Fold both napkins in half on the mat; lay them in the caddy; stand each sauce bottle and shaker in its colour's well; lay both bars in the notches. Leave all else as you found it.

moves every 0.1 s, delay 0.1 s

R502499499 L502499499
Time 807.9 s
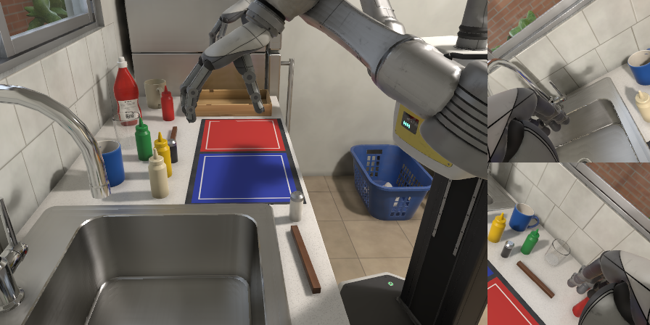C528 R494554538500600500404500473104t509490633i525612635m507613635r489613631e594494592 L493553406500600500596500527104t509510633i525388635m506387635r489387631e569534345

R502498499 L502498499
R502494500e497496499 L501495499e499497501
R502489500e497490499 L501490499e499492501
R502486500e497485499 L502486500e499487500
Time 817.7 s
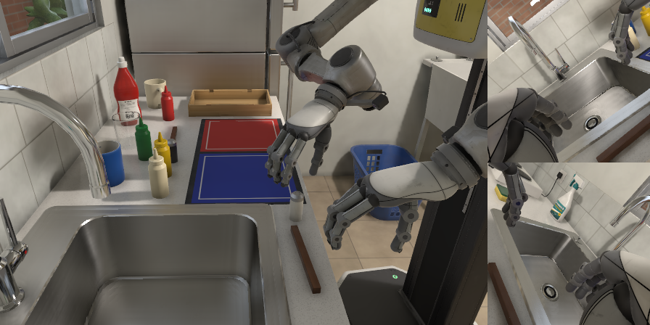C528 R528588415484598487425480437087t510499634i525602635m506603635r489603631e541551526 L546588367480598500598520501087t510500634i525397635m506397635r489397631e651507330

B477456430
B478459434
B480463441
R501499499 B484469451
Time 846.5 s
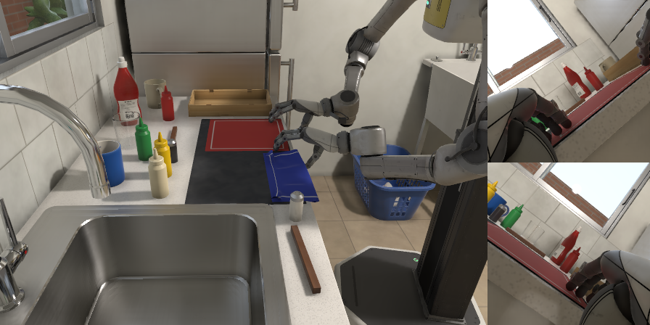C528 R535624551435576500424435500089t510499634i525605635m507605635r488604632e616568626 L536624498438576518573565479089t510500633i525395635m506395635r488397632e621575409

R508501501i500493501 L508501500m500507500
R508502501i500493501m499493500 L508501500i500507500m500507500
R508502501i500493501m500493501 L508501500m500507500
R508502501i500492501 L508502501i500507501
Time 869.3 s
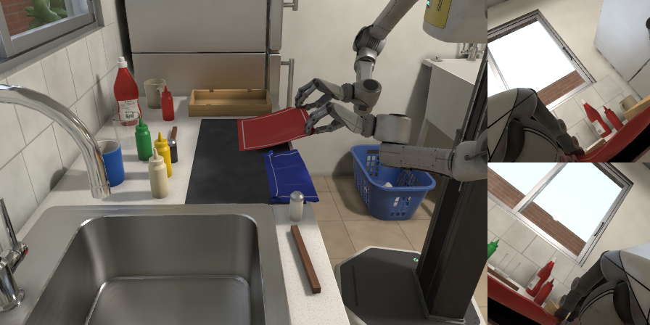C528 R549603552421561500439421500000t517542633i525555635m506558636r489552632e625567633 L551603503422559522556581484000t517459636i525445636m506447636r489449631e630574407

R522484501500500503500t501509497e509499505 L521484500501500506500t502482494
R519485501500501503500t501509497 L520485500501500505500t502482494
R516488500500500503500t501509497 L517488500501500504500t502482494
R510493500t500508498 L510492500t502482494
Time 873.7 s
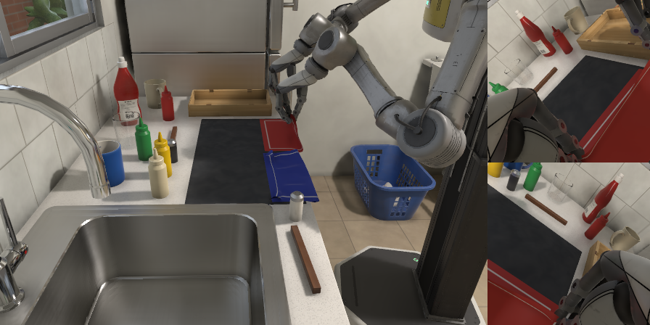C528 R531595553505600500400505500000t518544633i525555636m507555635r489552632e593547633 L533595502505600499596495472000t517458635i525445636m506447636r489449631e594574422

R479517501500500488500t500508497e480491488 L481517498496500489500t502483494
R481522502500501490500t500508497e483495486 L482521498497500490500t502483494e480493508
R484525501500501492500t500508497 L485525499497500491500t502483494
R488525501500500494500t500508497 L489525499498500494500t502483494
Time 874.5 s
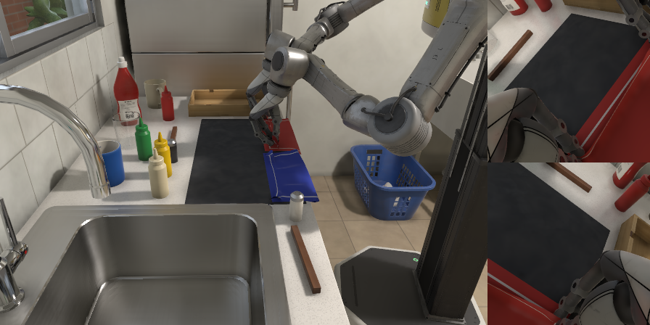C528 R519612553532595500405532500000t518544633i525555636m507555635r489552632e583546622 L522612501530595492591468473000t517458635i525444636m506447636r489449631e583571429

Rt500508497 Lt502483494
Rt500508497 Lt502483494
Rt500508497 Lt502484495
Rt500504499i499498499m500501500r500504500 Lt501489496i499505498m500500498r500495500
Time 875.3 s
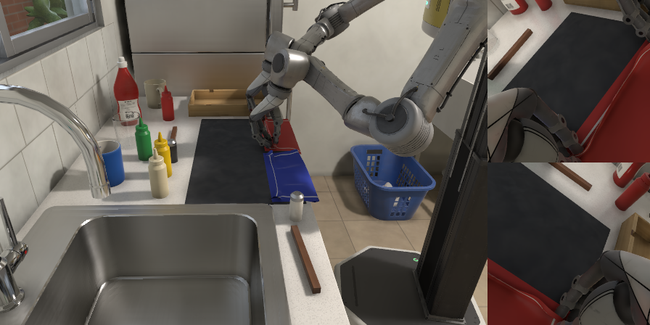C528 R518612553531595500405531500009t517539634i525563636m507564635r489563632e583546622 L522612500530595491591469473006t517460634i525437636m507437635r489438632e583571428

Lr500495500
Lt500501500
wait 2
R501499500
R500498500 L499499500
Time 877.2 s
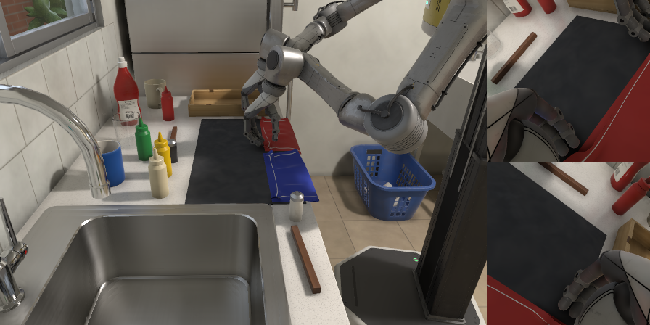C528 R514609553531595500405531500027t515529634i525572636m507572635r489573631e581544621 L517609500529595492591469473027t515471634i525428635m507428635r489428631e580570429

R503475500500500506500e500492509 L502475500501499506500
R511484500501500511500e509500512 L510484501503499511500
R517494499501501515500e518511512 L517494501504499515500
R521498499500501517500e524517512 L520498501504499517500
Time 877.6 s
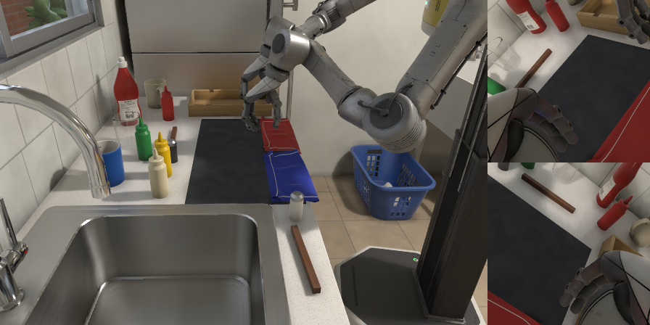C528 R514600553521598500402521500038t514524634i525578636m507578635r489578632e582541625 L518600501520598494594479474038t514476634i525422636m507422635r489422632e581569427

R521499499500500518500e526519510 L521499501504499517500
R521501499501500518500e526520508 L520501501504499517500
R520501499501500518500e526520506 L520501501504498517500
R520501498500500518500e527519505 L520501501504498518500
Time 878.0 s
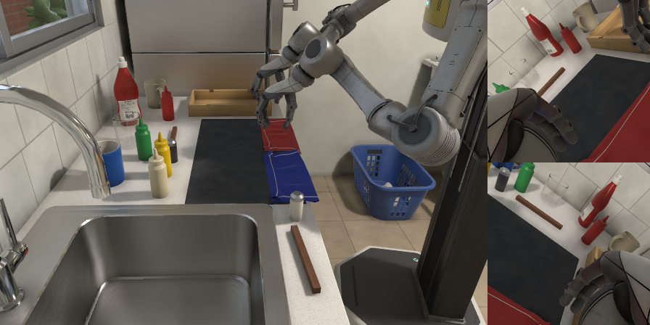C528 R522599553494600501400494501039t514523634i525578636m507578635r489579632e593549630 L525599501495600500597505475038t514477634i525422636m507422635r489422632e596575422

R521501498500501518500 L520501501504499518500
R521501499501501518500 L521501502504499518500
R521502499501500518500 L520502502505499518500e539505494
R520505499500500518500 L519504501505499518500
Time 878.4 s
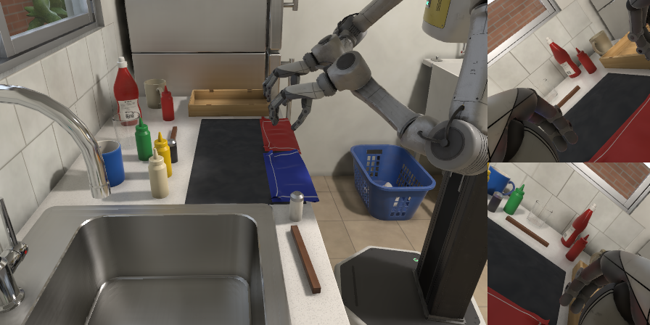C528 R529598552468595501405468502039t514523634i525578636m507578635r489579632e605558632 L532599502468595505592532479038t514477634i525422636m507422635r489422632e613579419

R518508499500501518500e526515499 L519507501504499518500
R518512499501501518500e523514497 L518512501504499518500
R518515499501500518500e522514495 L517516501504499517500
R516519498501500518500e520513493 L516519502504499516500
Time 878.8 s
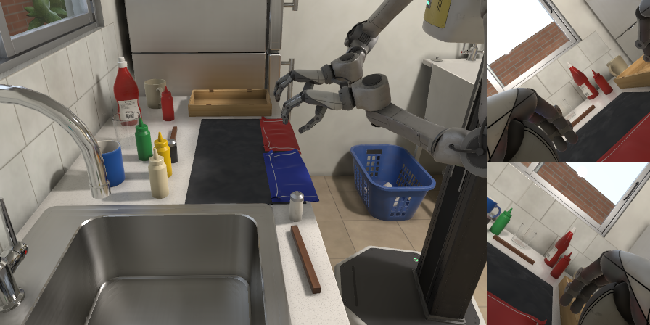C528 R536601552443582502418443503039t514523634i525578636m507578635r489579632e617564632 L538600503444582510581557484039t514477634i525422636m507422635r489422632e631580418

R514521498500500516500e515512491 L515521502504500516500
R511517499500500512500 L511519501503500512500
R507511499500500508500 L508513500502500508500
R504506499500500504500 L505507500
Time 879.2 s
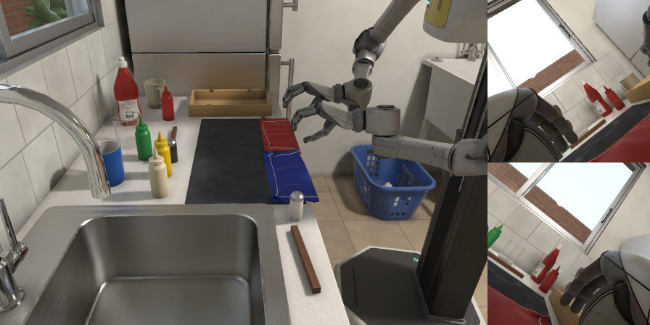C528 R541608552426567503433426503039t514523634i525578636m507578635r489579632e623570629 L543607504427567512566574488039t514477634i525422636m507422635r489422632e637580418

L502503500501501501500
hold
L501499500
R501501500 L501500500
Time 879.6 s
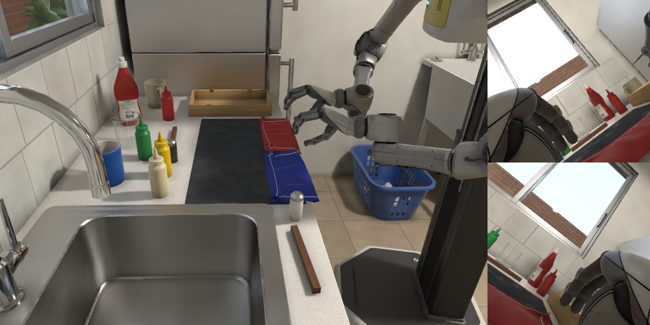C528 R542609551423564503436423503039t514523634i525578636m507578635r489579632e624570628 L544609504424564514563577489039t514477634i525422636m507422635r489422632e636580417

R502507500 L501508500
R502514500 L501515499
R499518500 L499518499
R496517500 L495517500
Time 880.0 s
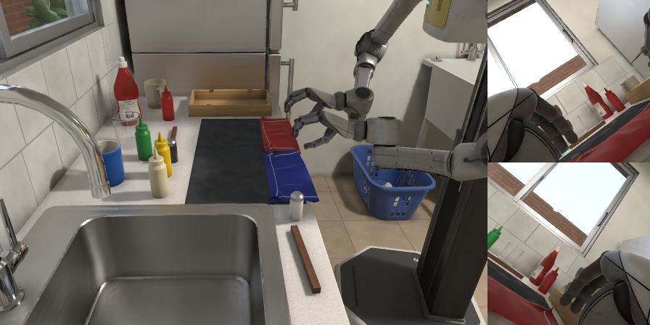C528 R542613551423564503436423503039t514523634i525578636m507578635r489579632e625571627 L544613504424564514563577489039t514477634i525422636m507422635r489422632e636580418

R492511500 L491511501
R488504500 L487504501
R487500500e488497498 L486500501
R489499500t500501500i500498500m500499500r500498500 L489499501t500497500i500502500m500502500r500502500
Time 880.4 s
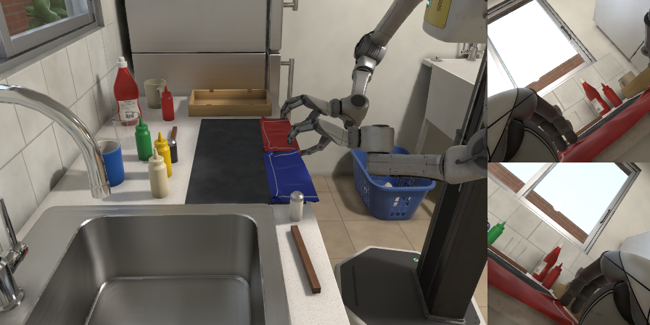C528 R538618551423564503436423503039t514523634i525578636m507578635r489579632e623572624 L540618504424564514563577489039t514477634i525422636m507422635r489422632e632581420

Rt500502500r500497500 Lt500495500m500501500r500505500
R501498500t500506499i500496499r500495500 L501498501t501491498i500504499m500502499r500506500
R504498500t500502500i500497500m500498500r500498500 L504498500t500498500i500503500m500503500r500502500
R503498500t500503500i500496500m500495500r500496500 L503498500t500499500i500501500m500501500r500503500
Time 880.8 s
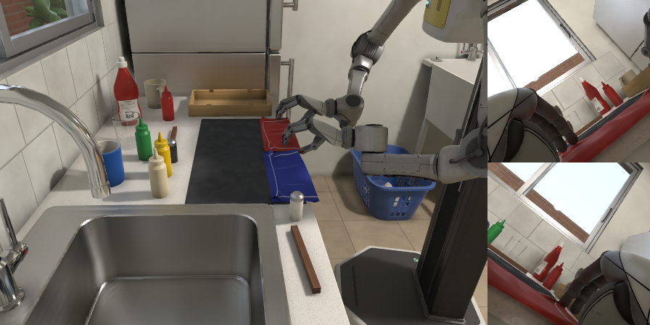C528 R535618551424564503436424503034t515526634i525575635m507577635r489575632e621572624 L537618504425564514563577489031t515472634i525425635m507424635r489426632e630581420

R502498500t500502501i500496500r500496500 L503498500t500497500i500502500m500501500
R502499500i500495500m500495500r500495500 Lt500501500i500501500m500501500
R503499500t501503500i500496500m500495500r500496500 L503499499t500498500i500504500m500505500r500504500
R504498500t501505500i500496500m500495500r500495500 L503499499t500498500i500504500m500506500r500505500
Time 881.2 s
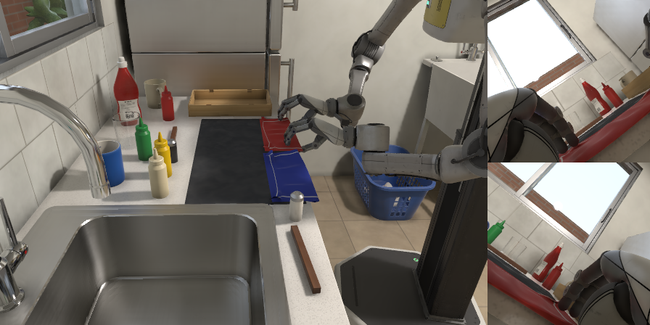C528 R536618551424564503436424503026t515529634i525570635m507572635r489570632e621572624 L538617504425564514563577489027t515469634i525427635m507426635r489429631e631581420

Ri500495500m500495500r500496500 L503498499i500505500m500505500r500505500
R503498500t501504500i500495500m500495500r500495500 L503498499t501496500i500504500m500505500r500505500
R504497500t501504500i500495500m500495500r500496500 L504497499t501493501i500504500m500505500r500504500
R504496500t501504500m500496500 L504496500t500497501i500505500m500505500
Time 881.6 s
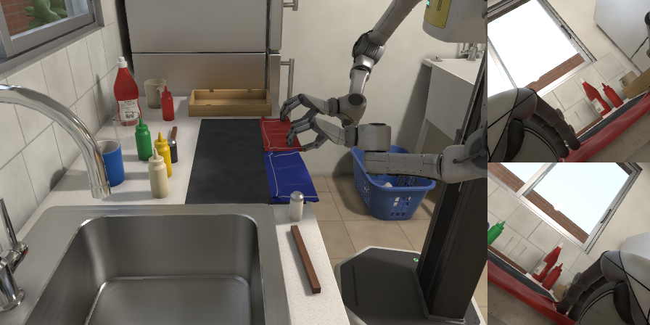C528 R537617551424564503436424503015t516534634i525564635m507565635r489565632e622572624 L539617504425564514563577489018t516467634i525432635m507432635r489435632e632581420

R503496499t501504500 L503496500t501497500i500505500m500504500
Rt500503499i499498499r500497500 Lt500497499i500501500m500501500r500503500
Rt500507498i499495499m500498499r500494500 Lt501492498i499503499m500502499r500504500
Rt501510497i499493498m500496499r500494500 Lt500498500i500503500m500503500r500502500
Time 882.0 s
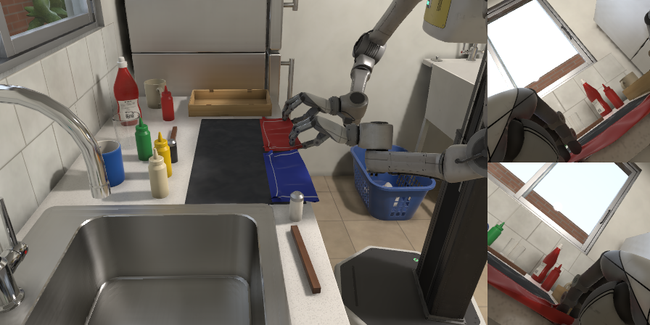C528 R538616551424564503436424503006t517539634i525561635m507561635r489561632e622572625 L540616504425564514563577489008t517462634i525438635m507438635r489438632e632581419

Rt500508498 Lt500498501i500504500m500504500r500503500
Rt500506498 Lt500499501i500504500m500504500r500506500
Rt500507498i499495499r500498500 Lt501496500i500505500m500505500
Rt500507498 Lt501495500i500504500m500505500r500506499
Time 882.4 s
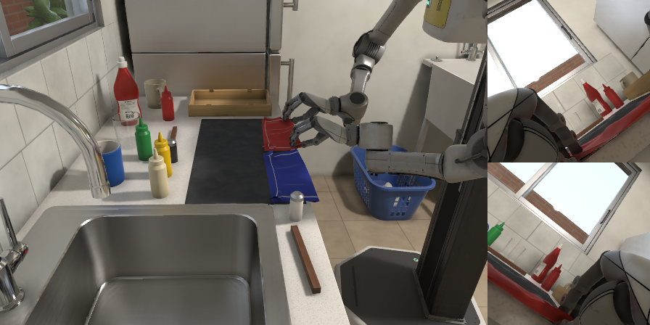C528 R538616551424564503436424503000t517543633i524558635m507558634r489556632e622572625 L540616504425564514563577489000t517458634i525442635m507442635r489443632e632581419

Rt500507497m500498499 Lt501495500i500505500m500505500
Rt500508498i499494498r500499500 Lt501493500i500506499m500505500
Rt500508498 Lt501494498i499504499m500503499
Rt500508498 Lt502488496i498507497m499505497
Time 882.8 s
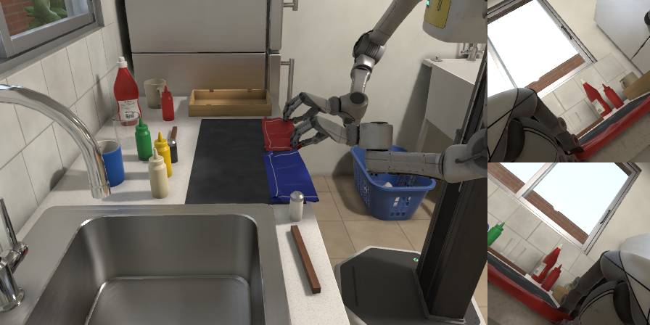C528 R538616551424564503436424503000t517543633i524557635m507558634r489554632e622572625 L540616504425564514563577489000t517458636i526444636m507445637r489449631e632581419

Rt500508497m499498499r500499500 Lt502483495i498509497m499507497
Rt500508497i499493498 Lt502481494i498509497m499507497
Rt500508497 Lt502481494
R501498500t500508497 Lt502481494
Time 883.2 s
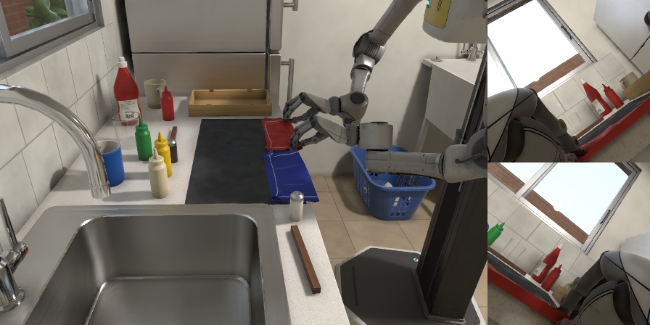C528 R538616551424564503436424503000t517543633i524557636m506557634r489553632e622572625 L540616504425564514563577489000t517458636i526445636m506446637r489449631e632581419

R500492501500500497500t500509497m500498500 L500492499499500497500t502482494
R498486501500500494500t501509497 L499485499499500494500t502482494
R498484501500500493500t501509497 L498483500499500493500t502482494
R498486501500500494500t501509497m500497499r500499500 L498485499499500494500t502482494
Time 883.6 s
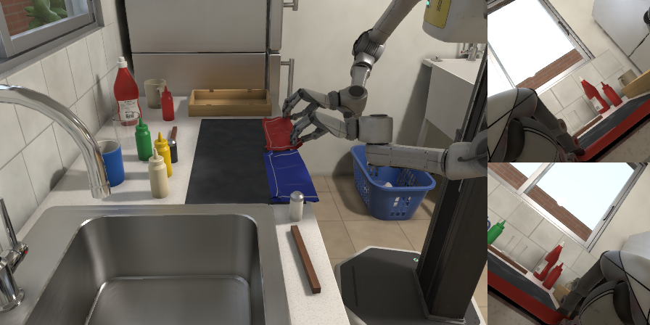C528 R538612551428569503431428503000t517543633i524557636m506557635r489553632e622570626 L539612504429569513568572488000t517457636i526445636m506446637r489449631e634581419

R499491500t501509497i499493497 L500491499499500497500t502482494
Rt501509497 Lt502482494
Rt501509497 Lt502482494
R501499500t501509497 Lt502482494
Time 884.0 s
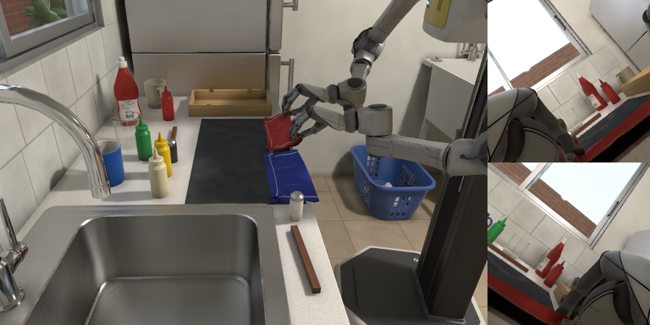C528 R537609551431572503428430503000t517543633i525557635m506556635r489552632e622569628 L539609504432572512571569487000t517457636i526445636m506446637r489449631e636581420

Rt501509497 Lt502482494
Rt501509497 Lt502482494
Rt501509497 Lt502482494
Rt501509497 Lt502482494
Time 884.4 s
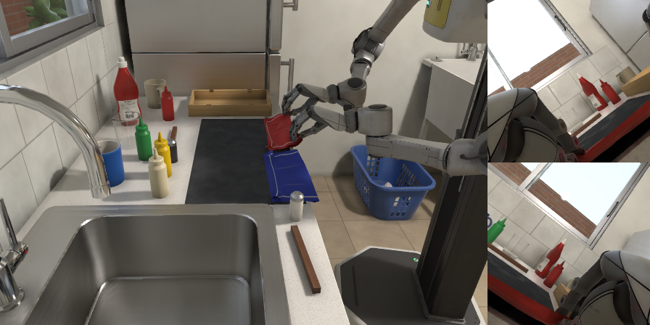C528 R537609551430572503428430503000t517543633i525557635m506556635r489552632e622569628 L539609504432572512571569487000t517457636i526445636m506446637r489449631e636581420

Rt501509497 Lt502482494
Rt501509497 Lt502482494
Rt501509497 Lt502482494
Rt501509497 Lt502482494
Rt501509497 Lt502482494
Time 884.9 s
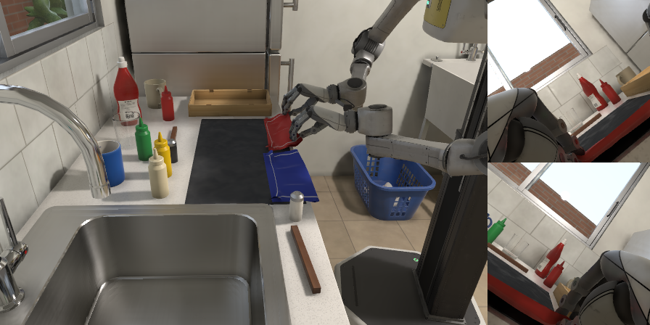C528 R537609551430572503428430503000t517543633i525557635m506556635r489552632e622569628 L539609504432572512571569487000t517457636i526445636m506446637r489449631e636581420

Rt501509497 Lt502482494
Rt501509497 Lt502482494
Rt501509497 Lt502482494
Rt501509497 Lt502482494
Rt501509497 Lt502482494
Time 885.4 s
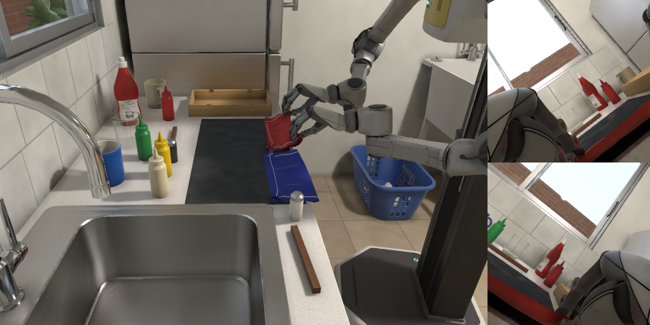C528 R537609551430572503428430503000t517543633i525557635m506556635r489552632e622569628 L539609504432572512571569487000t517457636i526445636m506446637r489449631e636581420

Rt501509497 Lt502482494
Rt501509497 Lt502482494
Rt501509497 Lt502482494
Rt501509497 Lt502482494
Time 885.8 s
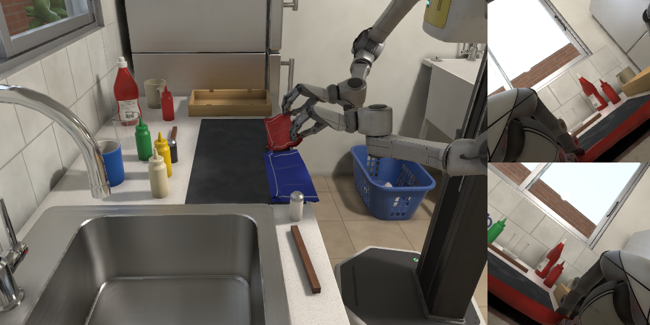C528 R537609551430572503428430503000t517543633i525557635m506556635r489552632e622569628 L539609504432572512571569487000t517457636i526445636m506446637r489449631e636581420

Rt501509497 Lt502482494
Rt501509497 Lt502482494
Rt501509497 Lt502482494
Rt501509497 Lt502482494
Rt501509497 Lt502482494
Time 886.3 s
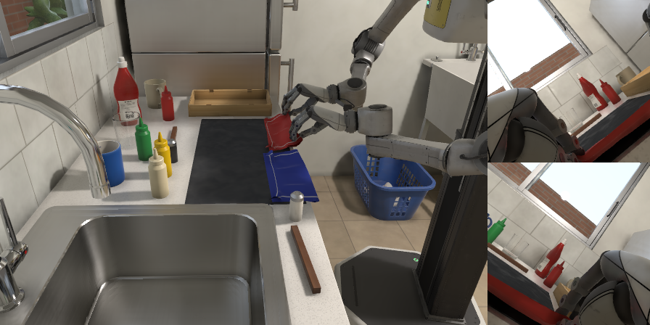C528 R537609551430572503428430503000t517543633i525557635m506556635r489552632e622569628 L539609504432572512571569487000t517457636i526445636m506446637r489449631e636581420

Rt501509497 Lt502482494
Rt501509497 Lt502482494
Rt501509497 Lt502482494
Rt501509497 Lt502482494
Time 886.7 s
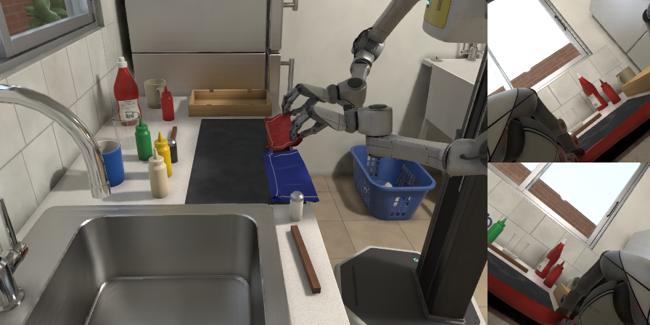C528 R537609551430572503428430503000t517543633i525557635m506556635r489552632e622569628 L539609504432572512571569487000t517457636i526445636m506446637r489449631e636581420

Rt501509497 Lt502482494
Rt501509497 Lt502482494
Rt501509497 Lt502482494
Rt501509497 Lt502482494
Rt501509497 Lt502482494
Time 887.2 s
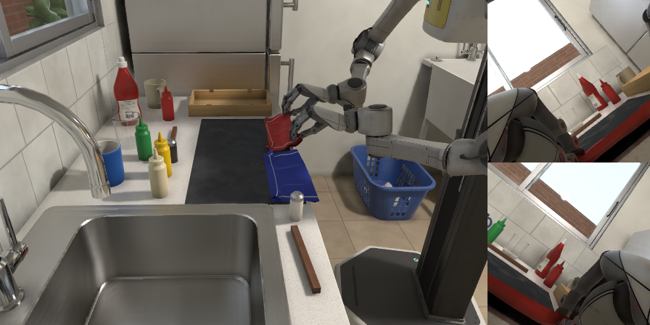C528 R537609551430572503428430503000t517543633i525557635m506556635r489552632e622569628 L539609504432572512571569487000t517457636i526445636m506446637r489449631e636581420

Rt501509497 Lt502482494
Rt501509497 Lt502482494
Rt501509497 Lt502482494
Rt501509497 Lt502482494
Rt501509497 Lt502482494
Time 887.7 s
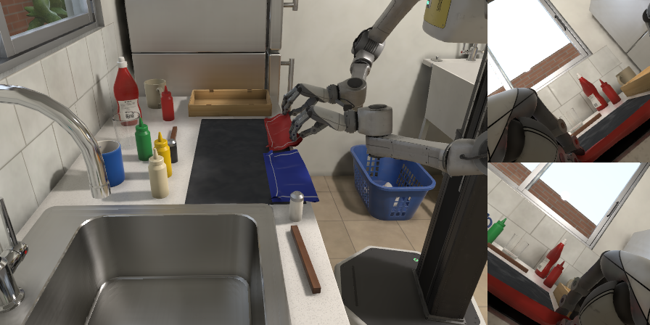C528 R537609551430572503428430503000t517543633i525557635m506556635r489552632e622569628 L539609504432572512571569487000t517457636i526445636m506446637r489449631e636581420

Rt501509497 Lt502482494
Rt501509497 Lt502482494
Rt501509497 L501499500t502482494e488498495
Rt501509497 Lt502482494e471494487
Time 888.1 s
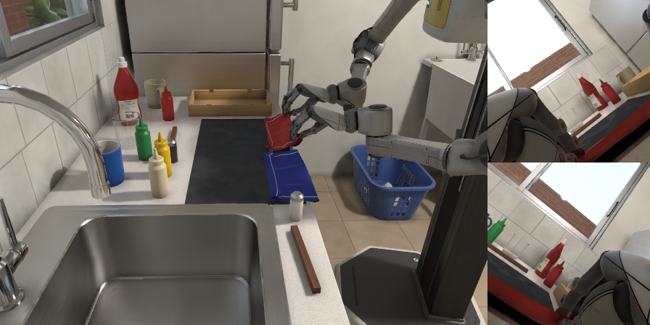C528 R537609551430572503428430503000t517543633i525557635m506556635r489552632e622569628 L539609504432572512571569487000t517457636i526445636m506446637r489449631e636581420

Rt501509497 Lt502482494e462490484
Rt501509497 Lt502482494e459489486
Rt501509497 Lt502482494e459488489
R498493500500500499500t501509497 L498494500499500498500t502482494e468490492
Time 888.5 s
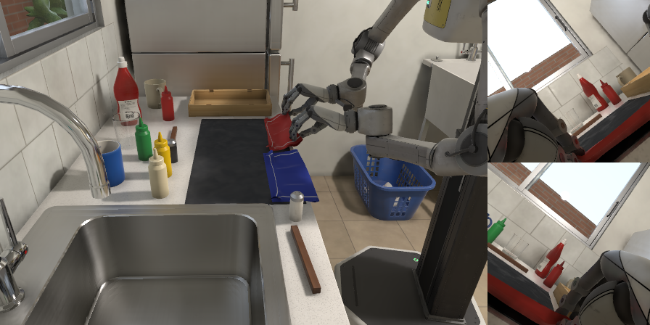C528 R537609551430572503428430503000t517543633i525557635m506556635r489552632e622569628 L539609504431572513571570488000t517457636i526445636m506446637r489449631e621577413

R493485500500500496500t501509497e490493504 L492485500499500496500t502482494e480493496
R488477500500500494500t501509497e486491505 L487477500499500494500t502482494e486495498
R485472500500501494500t501509497e485491504 L483472500498500493500t502482494e484495499
R483469500500501494500t501509497e482491502 L479469500498501493500t502482494e478494499
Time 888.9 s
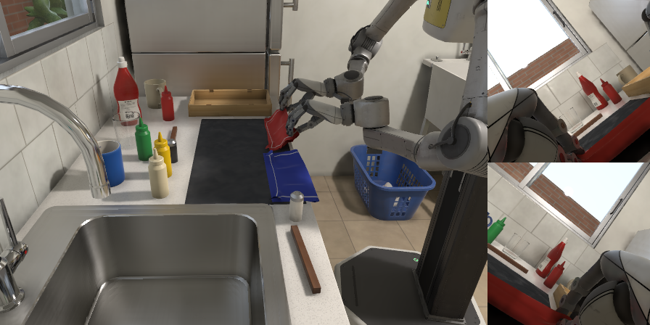C528 R534604551434575503425434503000t517543633i525557635m506556635r489552632e619567629 L535604503435575512574566487000t517457636i526445636m506446637r489449631e611574410

R482468500499502494500t501509497e480490501 L476467501499501493500t502482494e473492500
R481466501499503496500t501509497 L473465502499502493500t502482494e468489501
R481465502500504497500t501509497 L470465503498503494500t502482494e463485502
R483467505500505498500t501509497 L467467507498504495500t502482494e459483504
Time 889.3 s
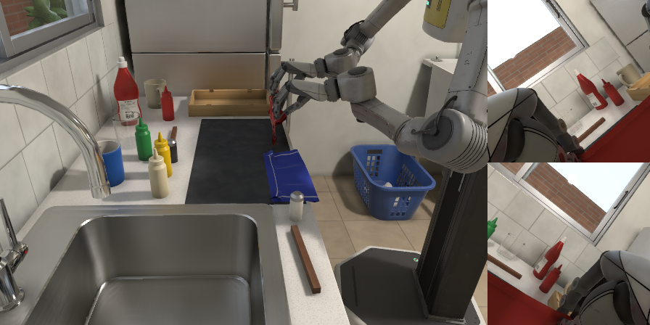C528 R526591551441581504419441506000t517543633i525557635m506556635r489552632e610563629 L525591504445583512581557484000t517457636i526445636m506446637r489449631e600570410

R485470509500508498500t501509497 L464470513499506496500t502482494e457481507
R489475514500510499500t501509497 L461474519499508497500t502482494e457480510
R493480516500511500500t501509497 L460478524499509498500t502482494e458479513
R495484518501512500500t501509497 L462482529500509500500t502482494e461480517
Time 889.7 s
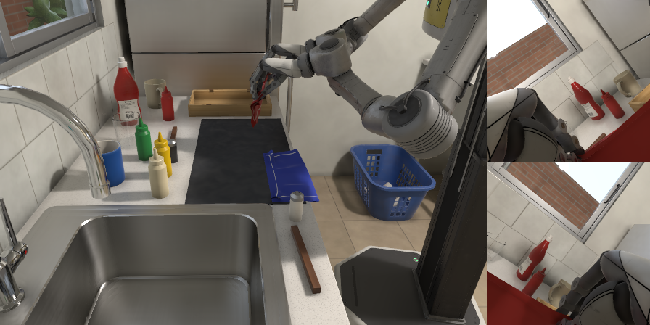C528 R519578555445583509419444515000t517543633i525557635m506556635r489552632e603560627 L509578509452586514583550475000t517457636i526445636m506446637r489449631e581562413

R497487519501513500500t501509497 L463486534501510500500t502482494
R499491519500514501500t501509497 L466490538501511500500t502482494
R500493520500513501500t501509497 L469492540501510501500t502482494
R500494521501513501500t501509497 L471494542500510501500t502482494e471486532
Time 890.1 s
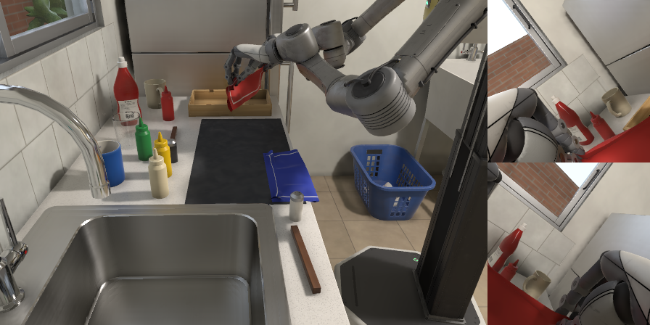C528 R517573564447583520423444530000t517543633i525557635m506556635r489552632e601561624 L492573524456587521579549463000t517457636i526445636m506446637r489449631e565554422

R500495520501513501500t501509497 L474495545500510501500t502482494e472485534
R500497520501512501500t501509497 L477496547501510501500t502482494e476487537
R500498520502512502500t501509497 L479498547501510500500t502482494
R500499520502512502500t501509497 L481499548501509500500t502482494
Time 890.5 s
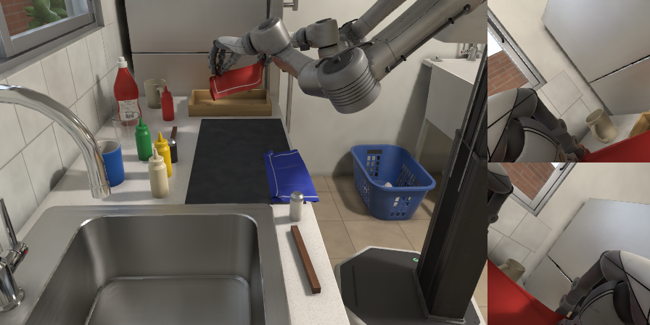C528 R516571573451582530430443543000t517543633i525557635m506556635r489552632e601562622 L480571544459587528572550451000t517457636i526445636m506446637r489449631e553548436

R499499520501511501500t501509497e503508491 L483499549501509501500t502482494
R498500520501511501500t501509497e507512486 L486501550500509501500t502482494
R498502519502511502500t501509497e507513484 L487502549500509501500t502482494
R497503519502511502500t501509497e506512485 L488503549501508501500t502482494
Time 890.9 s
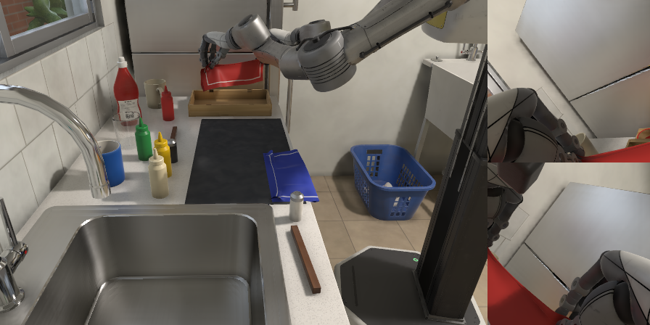C528 R515571583456581539440441554000t517543633i525557635m506556635r489552632e603566619 L471571565463587533565549442000t517457636i526445636m506446637r489449631e546542455

R497506519502510501500t501509497e506511485 L490506548501508500500t502482494
R497510519501508501500t501509497e510513485 L493511544500507500500t502482494
R498517520501506501500t501509497e514513488 L496517538500505501500t502482494
R499523517501504501500t501509497e512509494 L499523529500503501500t502482494
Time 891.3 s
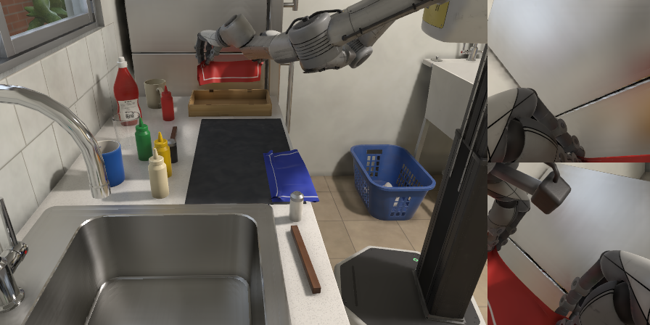C528 R513574592461579547450439561000t517543633i525557636m506556635r489552632e607571612 L466574587468587537557549434000t517457636i526445636m506446637r489449631e544536477

R500527511t501509497 L500528518t502482494
R501530504500501500500t501509497 L501530508t502482494
R501529499t501509497 L502530500t502482494
R501526493498500499500t501509497 L501527493500500500500t502482494
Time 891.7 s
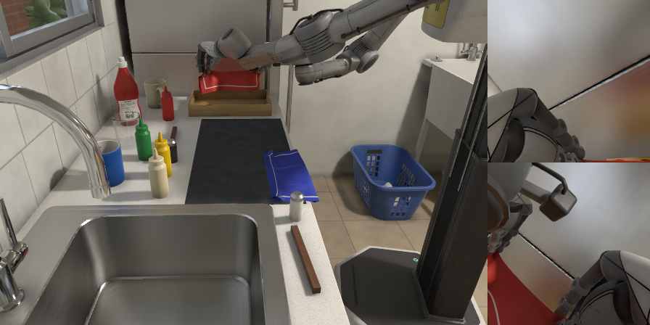C528 R513586598463579549453438563000t517544633i525558636m506556635r489552632e612575610 L465586597469587538555549432000t517457636i526445636m506446637r489449631e550538494

R501524488496499497500t501509497 L502524488498500499500t502482494
R501518484494500496500t501509497e497502489 L502517484497500498500t502482494
R501512482493501495500t500509497 L502511482497499497500t502482494
R500507482492501495500t500509497 L502507482497499497500t502482494
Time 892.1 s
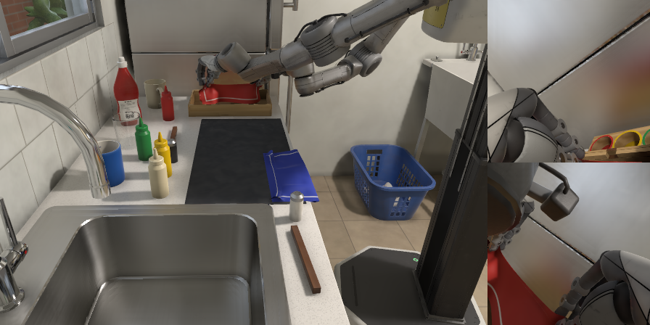C528 R513597594466583545451444567000t517544633i525558636m506556635r489552632e613577606 L465597593471588536556547431000t517457636i526445636m506446637r489449631e554541497

R500506483492501494500t500509497 L502507482496499497500t502482494
R501506485492501494500t500509497 L502507483496498497500t502482494
R501508486492502495500t500509497 L502508485496498497500t502482494
R501509488492502495500t500509497 L502509487496499497500t502482494
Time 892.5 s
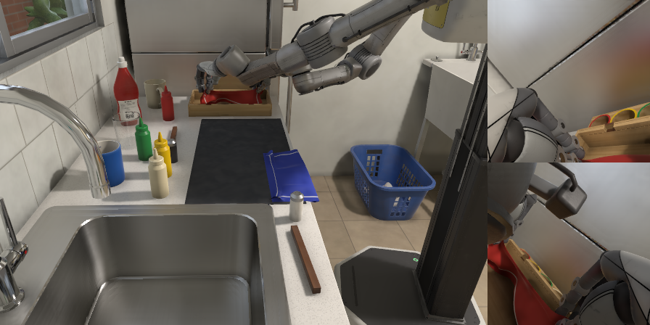C528 R513601587475590536448456573000t517544633i525558636m506556635r489552632e612578600 L465601586474591531559541430000t517457636i526445636m506446637r489449631e550541490

R501510491492501494500t500509497e493498495 L502509490496500497500t502482494
R501512492492500494500t500509497e493497499 L502512490496500497500t502482494
R500513492492500495500t500509497e495499496 L502514490496499497500t502482494
R501513491493500496500t500509497e497500493 L502513490496499497500t502482494
